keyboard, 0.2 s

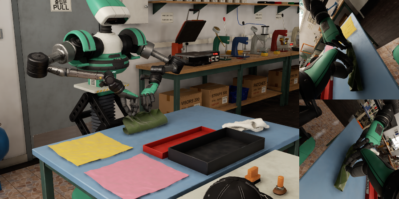R -100 474 1666, 13 98 -16, 75 0 66, 0, tips 16 43 123, 23 55 125, 6 54 124, -10 43 56, -22 42 51. L -9 471 1742, 13 98 -16, 62 4 78, 0, tips 15 -42 122, 23 -54 124, 6 -54 123, -10 -43 56, -22 -42 51. Base. Camera 555, 0 23 97, 100 1 0

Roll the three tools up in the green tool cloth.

R> a5 f11 w6 L> a5 f11 w6
